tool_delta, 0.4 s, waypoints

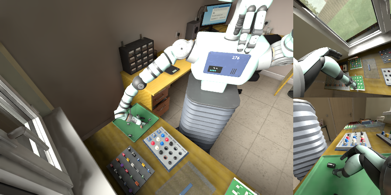R -51 845 606, 67 59 45, 56 0 -83, 23, tips 13 15 105, 13 64 105, 5 37 62. L 217 136 328, 0 100 0, 30 0 95, 81, tips 13 10 103, 18 -89 104, 3 -90 105. Base. Camera 875, -3 70 71, 100 5 0

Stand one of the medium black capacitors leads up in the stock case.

R501502519501500499492t500506499i500496500m500500499 L500500500500500500500 B500500500
